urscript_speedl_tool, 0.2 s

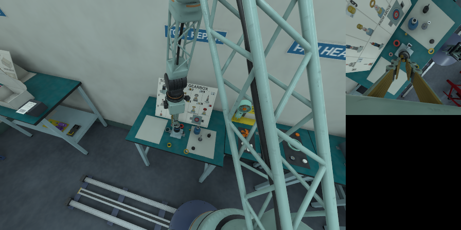R 10 724 494, 0 100 0, 20 0 -98, 20. Camera 864, 0 79 61, 100 0 0

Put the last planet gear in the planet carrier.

speedl(in_tool([0.005, 0.001, -0.090, 0.00, 0.00, 0.00]), a=5)
rq_move(226)
